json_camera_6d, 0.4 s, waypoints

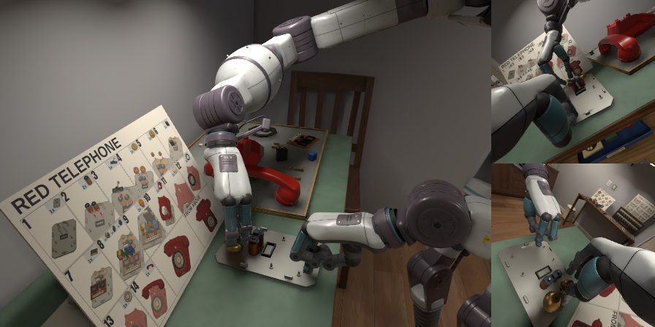R -21 137 720, -1 91 41, 12 41 -91, 20, tips 22 38 153, 34 78 155, 9 78 155. L 126 200 679, -26 82 51, 91 39 -16, 0, tips 30 -54 100, 25 -63 155, 8 -54 93. Base. Camera 503, 1 -90 -44
{"right": {"position": [-0.021, 0.137, 0.720], "rotation": [0.993, -0.040, 0.113, 0.120, 0.405, -0.906], "gripper": 0.020, "thumb": [0.022, 0.038, 0.153], "index": [0.034, 0.078, 0.155], "middle": [0.009, 0.078, 0.155]}, "left": {"position": [0.126, 0.200, 0.679], "rotation": [0.326, -0.424, 0.845, 0.908, 0.389, -0.155], "gripper": 0.000, "thumb": [0.030, -0.054, 0.100], "index": [0.025, -0.063, 0.155], "middle": [0.008, -0.054, 0.093]}, "base": [0.000, 0.000, 0.000]}

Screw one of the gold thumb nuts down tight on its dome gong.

{"right": {"position": [-0.021, 0.137, 0.719], "rotation": [0.880, -0.208, 0.428, 0.476, 0.353, -0.806], "gripper": 0.019, "thumb": [0.021, 0.039, 0.153], "index": [0.034, 0.078, 0.155], "middle": [0.009, 0.078, 0.155]}, "left": {"position": [0.127, 0.206, 0.681], "rotation": [0.326, -0.424, 0.845, 0.911, 0.380, -0.161], "gripper": 0.000, "thumb": [0.030, -0.055, 0.100], "index": [0.024, -0.065, 0.155], "middle": [0.008, -0.054, 0.093]}, "base": [0.000, 0.000, 0.000]}
